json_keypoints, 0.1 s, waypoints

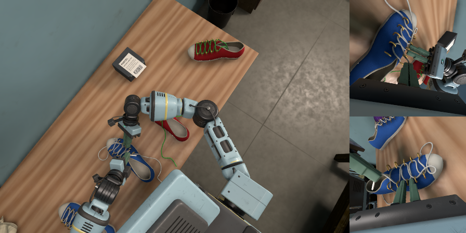R 565 -120 71, -27 71 -65, 89 -8 -45, 10. L 521 -85 126, 23 -62 -75, 45 -61 65, 1. Base. Camera 350 -181 1175, 10 -16 -98, -80 -60 1
{"right": {"points": [596.9, -205.2, 149.4, 551.2, -118.7, 78.3, 578.1, -121.1, 64.5]}, "left": {"points": [493.3, -10.5, 215.9, 526.0, -91.1, 132.5, 516.5, -78.2, 119.0]}, "base": [0.0, 0.0, 0.000]}

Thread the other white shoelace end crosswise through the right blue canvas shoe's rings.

{"right": {"points": [597.0, -204.8, 149.6, 555.8, -118.6, 76.2, 573.7, -120.5, 66.8]}, "left": {"points": [491.8, -11.9, 215.7, 524.9, -91.8, 131.9, 515.9, -79.3, 118.9]}, "base": [-0.1, 0.1, 0.000]}
